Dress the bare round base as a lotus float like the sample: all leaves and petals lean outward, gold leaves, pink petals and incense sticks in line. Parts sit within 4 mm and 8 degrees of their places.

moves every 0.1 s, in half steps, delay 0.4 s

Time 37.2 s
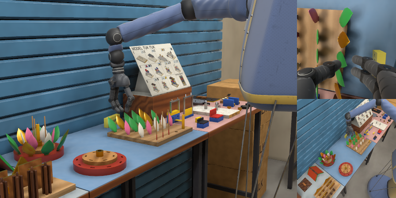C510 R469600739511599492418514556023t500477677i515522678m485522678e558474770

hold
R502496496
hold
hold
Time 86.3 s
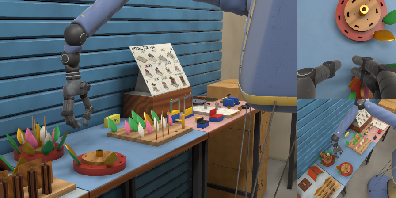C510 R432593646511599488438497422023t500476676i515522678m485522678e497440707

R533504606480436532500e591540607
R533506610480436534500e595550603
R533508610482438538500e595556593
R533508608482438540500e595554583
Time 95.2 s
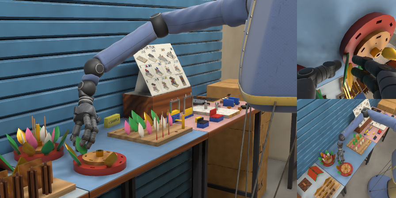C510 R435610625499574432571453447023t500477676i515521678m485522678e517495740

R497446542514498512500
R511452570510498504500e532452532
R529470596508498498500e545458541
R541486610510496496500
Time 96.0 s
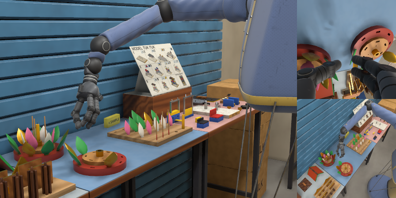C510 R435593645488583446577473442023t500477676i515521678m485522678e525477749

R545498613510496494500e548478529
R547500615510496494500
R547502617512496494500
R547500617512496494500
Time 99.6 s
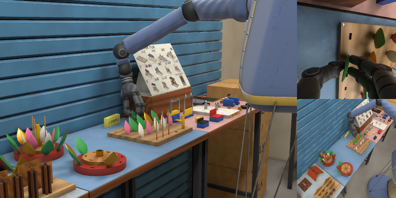C510 R484612749522591464575461447004t500487677i515514678m485513679e561476771

R500484498
R502474498
R502468498
R498456490
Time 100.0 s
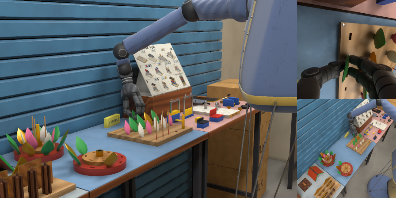C510 R484612749522590463575461447002t500488676i515513678m485512678e561476771

R494442476500504500500e502478500
R489434448502510502500e514476506
R483432414502516502500e516486506
R479434392502520504500e514488504
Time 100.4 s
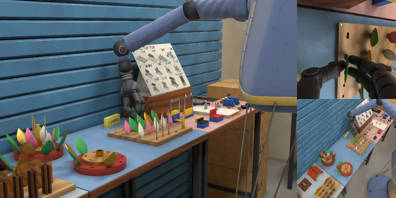C510 R484607749522591464575461447001t500489676i515513678m485512678e562474771

R475438384500520504500
R471440382500522506500
R471452378498524506500
R472466374498524504500e486506496
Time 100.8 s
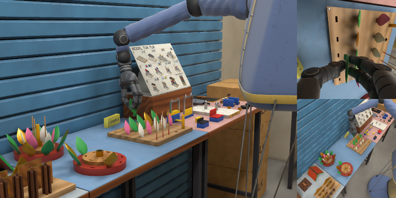C510 R481594736517591463571463440001t500489676i515513678m485512678e566470773

R470480370496524504500e472506488
R468488368496524506500e470512490
R468494368496526506500e464518486
R470500370496526506500e458522483
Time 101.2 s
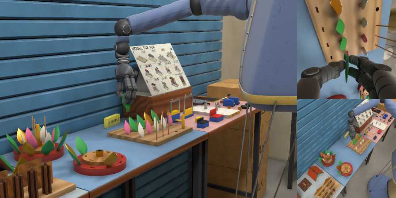C510 R474583711507592462561466429001t500489676i515513678m485512678e568468773

R470510368494524506500e452526481
R470520372494524506500e446530477
R470532374494524506500e440538469
R473544378492524506500e440544467
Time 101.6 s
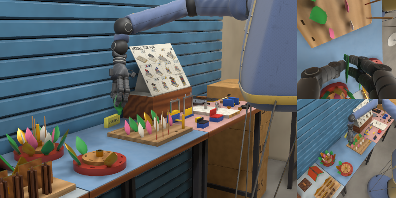C510 R467582684497592461549467419001t500489676i515513678m485512678e560470770

R475556380492522506500e438550461
R475556388494520506500
R477552396494520506500
R483546420494516506500
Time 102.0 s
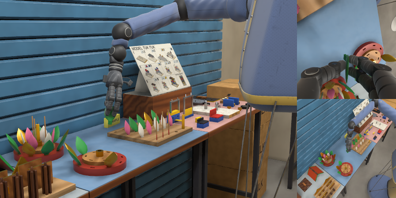C510 R459587657488591459535466413001t500489676i515513678m485512678e547475764

R491540452496510504500
R498530480e492524492
R502516492e498510498
hold
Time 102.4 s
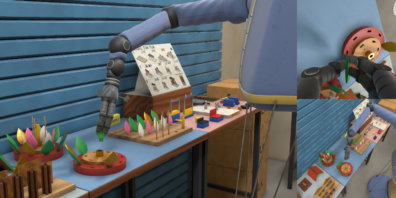C510 R453600634478588458522463410001t500489676i515513678m485512678e531487753

hold
hold
hold
R500506500
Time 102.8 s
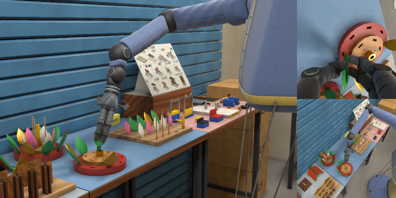C510 R453604631477588458521462410001t500489676i515513678m485512678e529490751

R502512500500498498500
R502512498
R502506498
R506504494
R508500494500500498500
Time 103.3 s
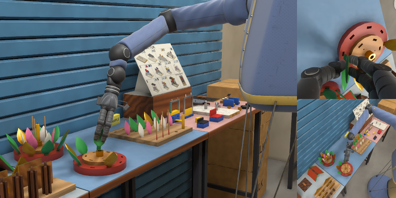C510 R452604631477588458521462410001t500489676i515513678m485512678e529490751

R500502498494500492500
R492504504488500484500
R488508508486500478500
R488508508486500478500
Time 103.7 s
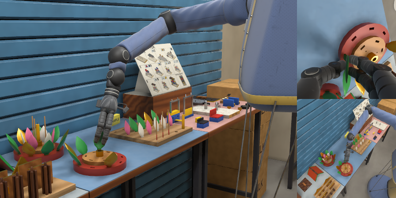C510 R453607631478588457521462410001t500489676i515513678m485512678e529492751

R492506504490500486500
hold
hold
hold
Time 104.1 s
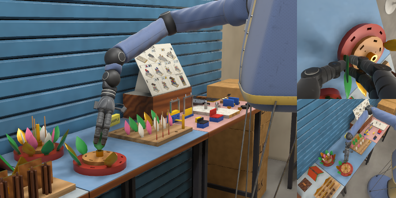C510 R451608632488586450516452414001t500489676i515513678m485512678e528494750

R502500498
R502504498t500508497i500492497m500492497
R502506498t500503499i500497499m500497499
R502504498t500499500i500501500m500501500
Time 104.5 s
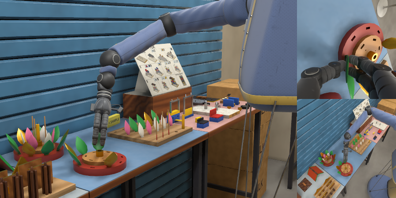C510 R451609632492584447514448416001t500489676i515513678m485512678e528495750

Rt500498500i500502500m500502500
Rt500497500i500503500m500503500
Rt500496500i500504500m500504500
Rt500491500i500508500m500508500
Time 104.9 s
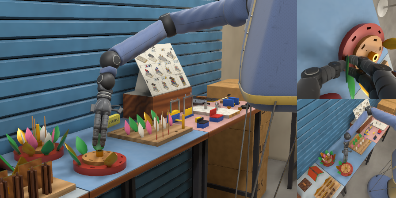C510 R451610632492584447514448415002t500488676i515513678m485512678e528495750

Rt500492500i500506500
hold
hold
R500488502506500502500t500499500i500501500e492484496
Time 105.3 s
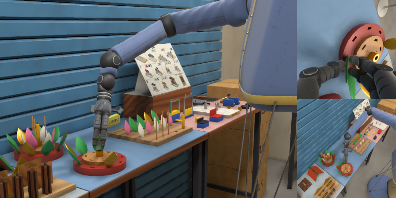C510 R451611632492585447514449415008t500485676i515516678m485515678e528495750

R500478506512500502500
R498464510518500504500
R498458516522500504500
R496448520528500504500
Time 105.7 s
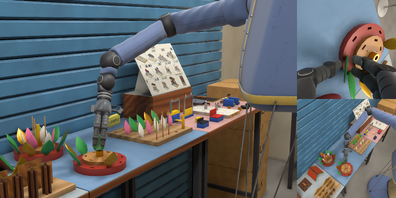C510 R451611633492585448514449415022t500477676i515522678m485522678e528494750

R500446526528498504500
R511446548520492504500e504446508
R525452576510486502500e542452535
R539468602506480500500
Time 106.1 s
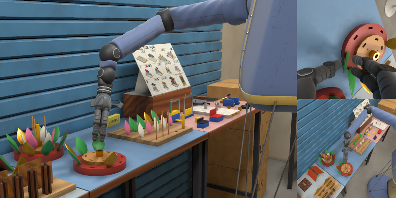C510 R450604636489591459515461409023t500477676i515522678m485522678e524485748

R549484615504476500500
R555496621504472498500e583486557
R553496621504472498500e583486553
R553498619504472500500e583486547
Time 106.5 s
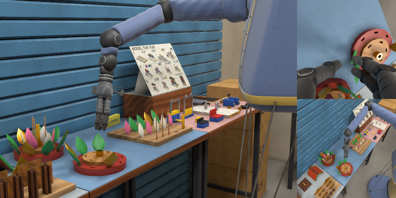C510 R452594646489595470521472406023t500477676i515522678m485522678e528477751

R553498619502472500500
R553500619502472498500
R553502621502472498500
R553504621502472500500e570496527
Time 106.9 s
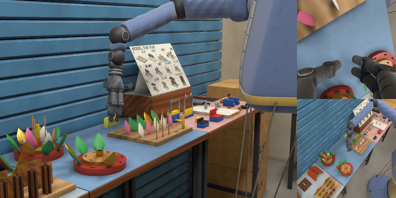C510 R465593675495595470541475412023t500477676i515522678m485522678e550472766

R553504619502474500500e566494523
R551504619502474500500e560498519
R553508619502472498500e552502517
R551508615500474498500e544496513
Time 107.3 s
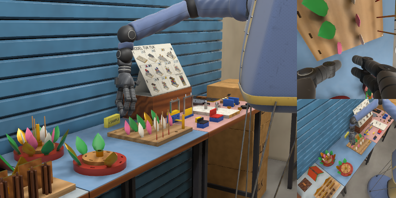C510 R477593701501595470558475422023t500477676i515522678m485522678e568471774

R547510605500476500500
R535516578502482500500
R521522546502488498500
R508516518
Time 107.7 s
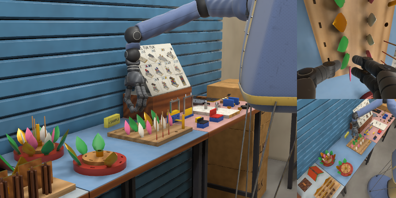C510 R487595724506595471571475434023t500477676i515522678m485522678e579471777

R502504504
hold
hold
R506504494500500498500t500504500i500495500m500495500
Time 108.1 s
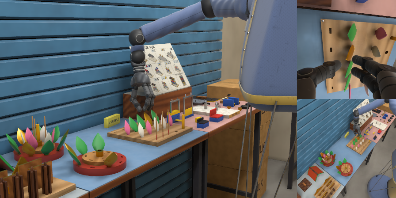C510 R494599741510595471579475444023t500477676i515522678m485522678e585471778

R510514492498500494500
R514526488494500490500t500500501i500499500m500499500
R516532486490500486500t500504499i500497499m500497499
R518534484490500484500t500502500i500499500m500499500
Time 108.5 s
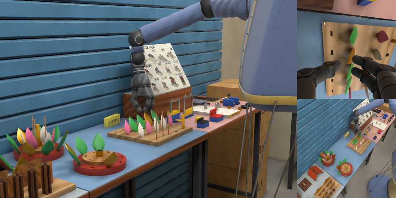C510 R495600742510595471579475444023t500477676i515522678m485522678e584472778

R518532488490500486500t500504499i500496499m500496499
R514526488492500488500t500502500i500497500m500497500
R512518492494500492500t500504500i500495500m500495500
R506508494498500496500
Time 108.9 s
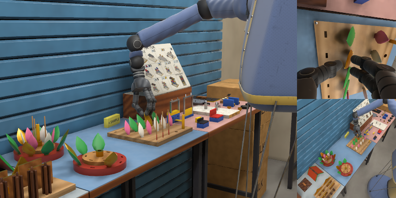C510 R497605740517593467577467446017t500479677i515519678m485519678e579474777

Rt500504500i500496500m500496500
Rt500504500i500501500m500495500
R502496498t500499500i500501500m500495500
Rt500503498i500496498m500497498
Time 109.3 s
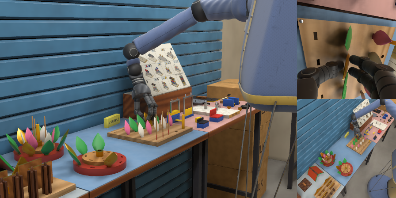C510 R500612738525589462574457448009t500484676i515515678m485515678e573477775

Rt500508496i500491497m500494496
R502496498t500514494i500489496m500491495
R502488498t500512495
R500478498
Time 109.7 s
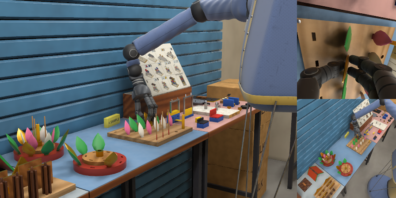C510 R500612737526589461573456448005t500486677i515514678m485512679e572477775

R500470498e498486498
R500466494
R498452482502506500500
R494440462506514502500
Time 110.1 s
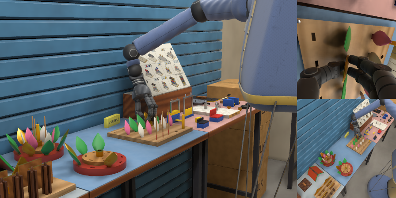C510 R501612737526589461573456448002t500488676i515512677m485511677e573477775

R485438426510526504500
R477442396512536504500
R473446378512544506500e512492500
R468450372512548508500
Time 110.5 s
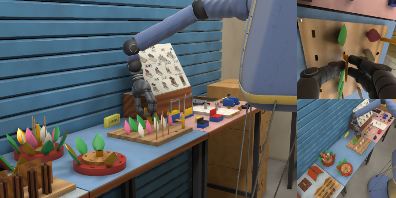C510 R500604736525589461573457447001t500488675i515512677m485511677e575473776

R468460368510548508500
R468470366506550508500
R468484364504552510500e460506488
R468494364502552512500e444506481
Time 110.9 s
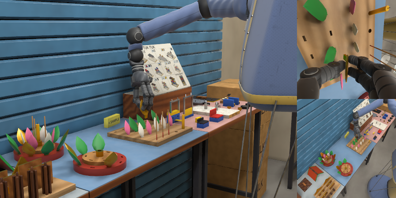C510 R494592714510593466555466424001t500488675i515512677m485511677e580471777

R468500362498550512500e434510477
R468506362496552512500e418516467
R468514364496552514500e405526459
R468524364494550514500e395534449
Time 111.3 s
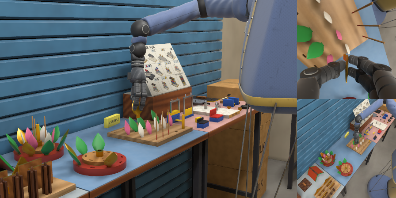C510 R487587690495595471529473408001t500488675i515512677m485511677e574471776

R470538366490548514500e393546439
R472544370490546516500e389552429
R477546386490540514500e403560429
R477538400490534514500e417554433
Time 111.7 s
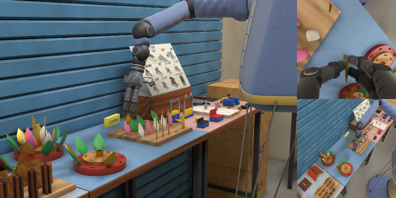C510 R479588662477594476496474404001t500488675i515512677m485511677e554473768

R487540434492524510500
R496534462496514506500
R500522484
hold
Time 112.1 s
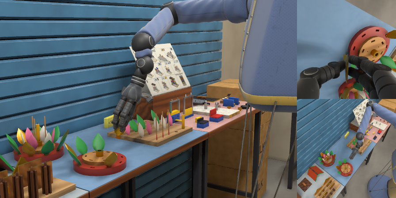C510 R472596636461590480467467412001t500488675i515512678m485511677e530482752

hold
hold
hold
R500506498498498500500
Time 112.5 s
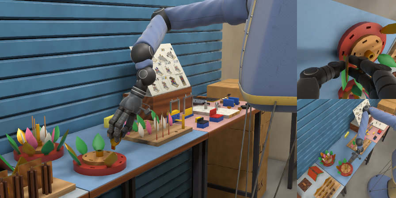C510 R469603626455588482458462417001t500488675i515512678m485511677e521490744

R500514498498496498500
R502514498498496498500
R500508498
R502502496
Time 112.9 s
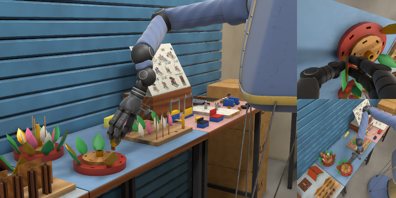C510 R469604626455587482459461417001t500488675i515512678m485511677e522491745

R504500492498500500500
R502502498490500498500
R500506508480500494500
R498508516474500492500
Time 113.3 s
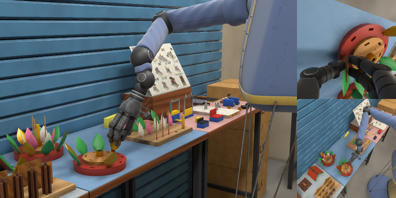C510 R469607626456588480460461417001t500488675i515512678m485511677e523493746

R498506516474500494500
R498506508484500496500e544510531
hold
R500498496
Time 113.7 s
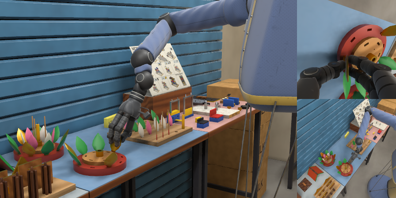C510 R469608627458587472459455421001t500488675i515512678m485511677e528495750

hold
hold
hold
hold
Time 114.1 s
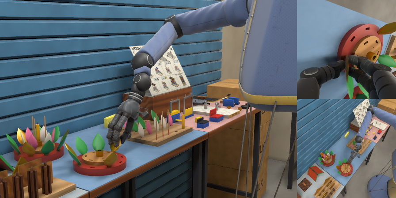C510 R469609628461585464458448426001t500488675i515512677m485511677e537497756

R502498500
hold
Rt500510496i500490496
hold
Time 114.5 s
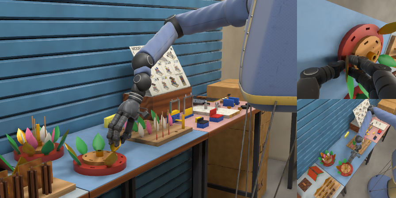C510 R469609628460584464458448426001t500488675i515512677m485511677e537497756

hold
R502500498
R502502498t500507497i500492497m500493497
R502504498t500503499i500497499m500498499
R502504498t500499500i500501500m500501500
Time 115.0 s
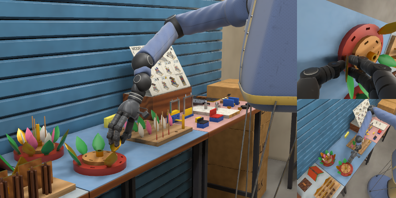C510 R469609629460584464458448426001t500488675i515512677m485511677e537497756

Rt500498500i500502500m500502500
Rt500497500i500504500m500503500
Rt500496500i500504500m500504500
Rt500492500i500508500m500508500
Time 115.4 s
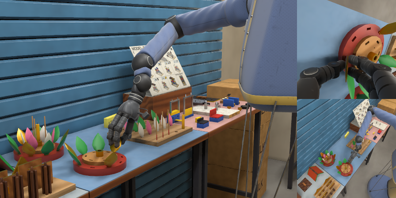C510 R469610629460584464458448426003t500487676i515512678m485512677e537498756

hold
hold
Rt500497501
hold
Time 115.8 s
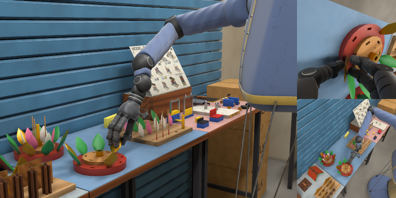C510 R469610629460584464458448426010t500483676i515516678m485515678e537498756

hold
R500498496
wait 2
R502496498
hold
